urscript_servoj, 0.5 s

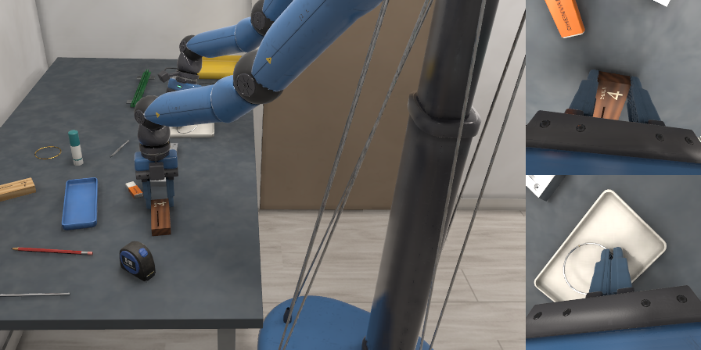R joints 39 27 41 22 -72 77, 497 -455 802, 20 30 -93, 83 -55 0, 4. L joints -34 31 37 -4 -72 136, 490 -42 800, -2 10 -99, -98 -18 1, 41. Torso joints 801. Base. Camera 278 1012 1546, -2 -84 -53, -100 1 3
servoj([0.6877, 0.4794, 0.7204, 0.3861, -1.2617, 1.3386]) # right
rq_move(245) # right
servoj([-0.5928, 0.5475, 0.6413, -0.0727, -1.2651, 2.3697]) # left
rq_move(144) # left
set_torso([0.801])
set_base([0.000, 0.000, 0.0000])

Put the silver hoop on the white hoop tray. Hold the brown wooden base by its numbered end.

servoj([0.6878, 0.4541, 0.7976, 0.3799, -1.3092, 1.3592]) # right
rq_move(213) # right
servoj([-0.5927, 0.5495, 0.6367, -0.0726, -1.2629, 2.3697]) # left
rq_move(81) # left
set_base([0.000, 0.000, 0.0001])
